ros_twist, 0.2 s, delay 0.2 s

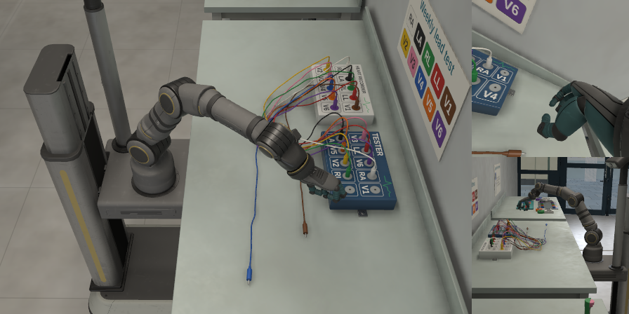R 531 -290 986, 15 10 -98, 90 -43 9, 10, tips 14 24 91, 14 55 92, 5 37 62. Base. Camera 331 -1053 1917, -1 69 -72, 100 1 -1

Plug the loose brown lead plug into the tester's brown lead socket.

twist: {linear: {x: -0.049, y: 0.043, z: -0.038}, angular: {x: -0.85, y: 0.22, z: 0.42}}
gripper: {position: 0.010}
thumb: {thumb_x: 0.000, thumb_y: 0.000, thumb_z: 0.000}
index: {index_x: 0.000, index_y: 0.000, index_z: 0.000}
middle: {middle_x: 0.000, middle_y: 0.000, middle_z: 0.000}
cmd_vel: {linear: {x: 0.000, y: 0.000}, angular: {z: 0.00}}
